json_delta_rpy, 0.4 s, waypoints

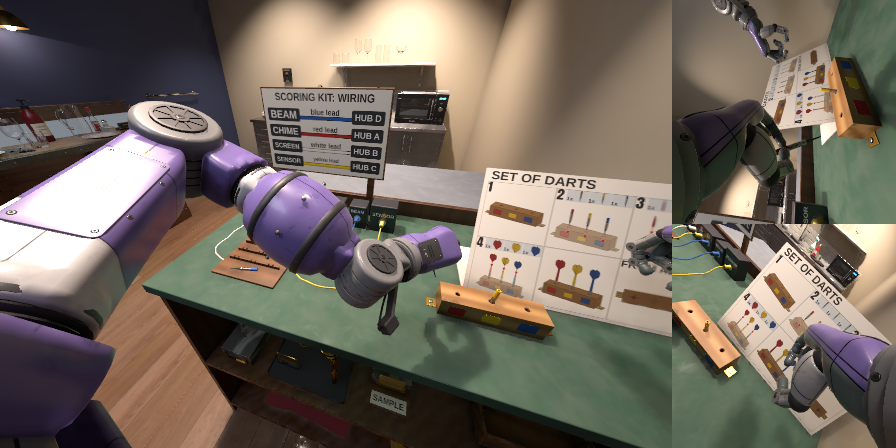R 640 -269 167, 0 0 -100, 84 54 0, 10, tips 18 30 106, 18 65 108, 6 43 74, -10 40 66. L 565 61 149, 81 20 -56, -45 81 -36, 0, tips 18 -36 106, 19 -54 108, 7 -44 67, -10 -41 59. Base. Head 30 33. Camera 168 45 440, 72 42 -54, 51 -86 0

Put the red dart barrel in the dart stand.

{"right": {"position": {"x": 0.1, "y": 0.2, "z": -0.5}, "thumb": {"thumb_x": -0.1, "thumb_y": 0.0, "thumb_z": -0.1}, "index": {"index_x": 0.0, "index_y": -0.1, "index_z": -0.1}, "middle": {"middle_x": 0.0, "middle_y": 0.0, "middle_z": 0.1}, "ring": {"ring_x": 0.0, "ring_y": 0.0, "ring_z": 0.1}}, "left": {"position": {"x": 13.9, "y": -36.9, "z": -2.4}, "rotation": {"roll": 9.7, "pitch": -4.5, "yaw": -14.3}, "thumb": {"thumb_x": 0.5, "thumb_y": -3.3, "thumb_z": -1.5}, "index": {"index_x": 1.2, "index_y": 4.6, "index_z": -2.5}, "middle": {"middle_x": 0.0, "middle_y": -1.0, "middle_z": -1.5}, "ring": {"ring_x": 0.0, "ring_y": -1.5, "ring_z": -2.0}}, "base": {"forward": 0.1, "left": 0.3, "turn_left": 0.0}}
